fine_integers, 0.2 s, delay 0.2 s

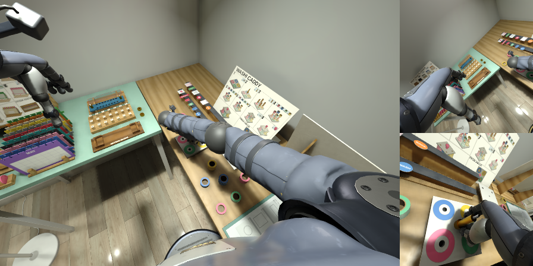R 587 -153 38, -2 -1 -100, -28 -96 1, 8, tips 15 35 123, 22 62 125, 5 53 121, -10 43 56, -22 42 51. L 473 174 496, 0 0 -100, -100 0 0, 96, tips 15 12 123, 21 -106 124, 4 -106 125, -13 -107 122, -28 -104 102. Base. Head -20 52. Camera 119 -25 728, 58 -21 -79, -34 -94 0
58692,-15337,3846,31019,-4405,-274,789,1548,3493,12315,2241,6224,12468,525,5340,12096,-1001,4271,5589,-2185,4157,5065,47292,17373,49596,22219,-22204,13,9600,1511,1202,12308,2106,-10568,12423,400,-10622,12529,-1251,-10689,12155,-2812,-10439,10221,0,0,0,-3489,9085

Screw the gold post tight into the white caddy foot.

59081,-15500,3828,31054,-4311,-188,2504,1588,2324,12341,2244,7412,12477,526,6685,12273,-1001,4171,5789,-2185,4057,5265,47419,17286,49561,22219,-22205,-1,9600,1511,1202,12308,2106,-10568,12423,400,-10621,12529,-1251,-10689,12155,-2812,-10439,10220,2,-7,1,-3467,9079
